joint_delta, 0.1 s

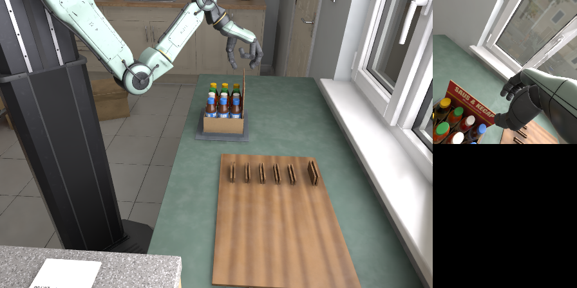R joints -85 24 107 -26 -95 28, 207 595 1076, 7 6 -100, 69 72 9, 45, tips 20 24 149, 31 88 150, 9 88 150, -13 49 79. Torso joints 743. Base. Camera 944 -266 1467, -59 58 -55, 70 72 1

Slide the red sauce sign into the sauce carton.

R538464568520478459499t500500500i500499500m500499500r500500499 B500500500
